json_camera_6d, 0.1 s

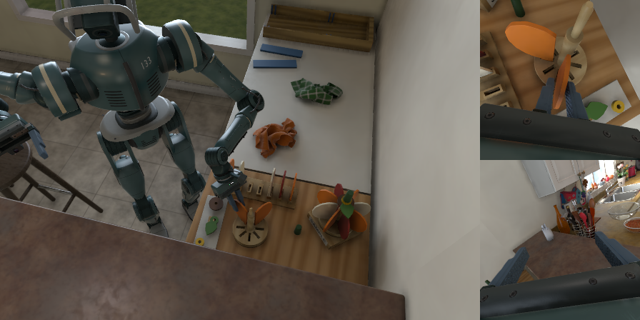R -484 17 728, 58 71 -40, -81 55 -20, 110. L -5 161 1192, 35 83 44, -77 52 -37, 20. Base. Camera 1967, 0 -58 -81
{"right": {"position": [-0.484, 0.017, 0.728], "rotation": [-0.075, -0.443, -0.893, -0.811, 0.548, -0.204], "gripper": 0.110}, "left": {"position": [-0.005, 0.161, 1.192], "rotation": [0.535, 0.213, -0.817, -0.771, 0.520, -0.369], "gripper": 0.020}, "base": [0.000, 0.000, 0.000]}

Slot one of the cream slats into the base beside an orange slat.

{"right": {"position": [-0.484, 0.017, 0.728], "rotation": [-0.075, -0.443, -0.893, -0.811, 0.548, -0.204], "gripper": 0.110}, "left": {"position": [-0.005, 0.160, 1.191], "rotation": [0.536, 0.215, -0.817, -0.771, 0.520, -0.369], "gripper": 0.020}, "base": [0.000, 0.000, 0.000]}
